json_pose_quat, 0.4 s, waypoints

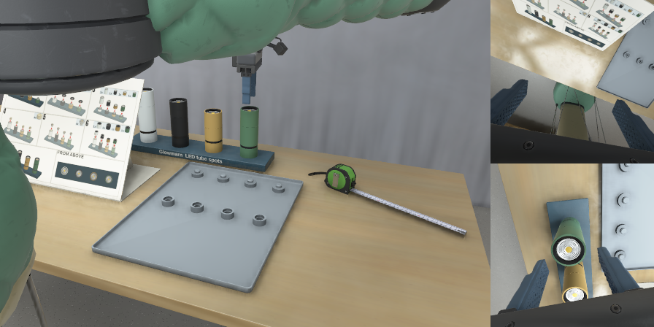R 924 -236 203, 0 1 -100, -100 4 0, 64. L 618 174 481, 0 0 -100, 0 -100 0, 110. Camera -150 -400 511, 89 14 -43, 16 -99 1
{"right": {"position": [0.924, -0.236, 0.203], "rotation": [0.002, -0.694, 0.720, 0.002], "gripper": 0.064}, "left": {"position": [0.618, 0.174, 0.481], "rotation": [0.000, -1.000, 0.000, 0.001], "gripper": 0.110}}

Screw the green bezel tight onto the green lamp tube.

{"right": {"position": [0.849, -0.227, 0.272], "rotation": [0.001, -0.694, 0.720, 0.003], "gripper": 0.087}, "left": {"position": [0.618, 0.174, 0.482]}}
